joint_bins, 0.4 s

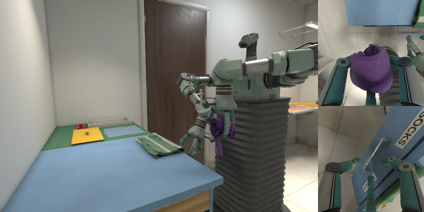R joints 92 -1 -129 94 -145 69 -83, 542 30 761, 50 0 -87, 87 0 50, 56, tips 0 -36 146, 31 18 147, -31 18 147. L joints 98 42 -100 94 -116 102 -41, 532 246 925, 0 0 -100, 49 -87 0, 31, tips 0 28 146, 18 -11 147, -18 -11 147. Torso joints 325. Base. Camera 1032 701 1104, -43 -89 -11, -90 44 -2

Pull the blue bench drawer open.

109 125 124 96 128 112 120 101 128 128 128 128 128 128 128 128 128 128 128 128 128 128 128 128 54 128 128 128 128 128 128 128 128 128 128 128 128 128
